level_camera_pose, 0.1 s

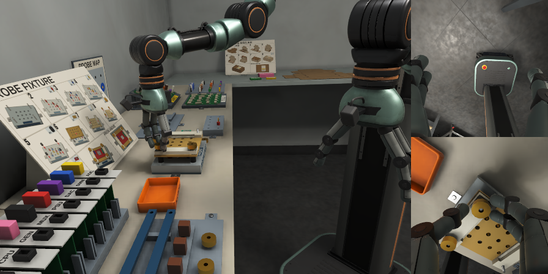R -136 266 692, 1 100 0, -59 1 81, 27, tips 0 -22 146, 12 21 147, -12 21 146. L 249 234 425, 0 100 0, -61 0 79, 126, tips 0 75 145, 12 -74 147, -12 -74 147. Base. Camera 348, -2 35 94, 100 5 0
R466567423501600500441501581027t500500500i500500500m500500500 L562558356500600500439500579126t500500500i500500500m500500500 B500500500

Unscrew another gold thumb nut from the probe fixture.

R466567423500600499487501599027i500499500m500499500
